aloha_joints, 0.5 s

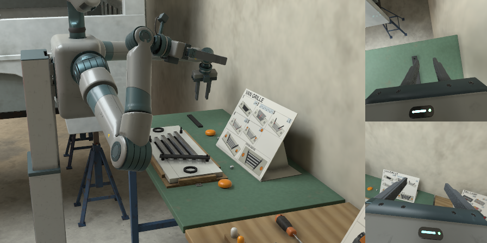R joints 11 65 58 142 -95 91 24, 435 -461 515, 95 14 -29, 17 -98 5, 128. L joints 80 40 -85 59 -114 91 108, 750 499 102, 1 33 -95, 100 -3 0, 47. Torso joints 816. Base. Camera -126 -1922 816, 29 90 -32, 95 -30 -1
[1.398, 0.704, -1.478, 1.038, -1.995, 1.583, 1.891, 0.36, 0.199, 1.132, 1.011, 2.477, -1.652, 1.593, 0.424, 1.00, 0.816, 0.000, 0.000, 0.000]

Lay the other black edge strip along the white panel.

[1.393, 0.687, -1.479, 0.990, -1.993, 1.567, 1.863, 0.36, 0.198, 1.149, 0.976, 2.480, -1.672, 1.570, 0.440, 1.00, 0.816, -0.064, -0.070, 0.000]
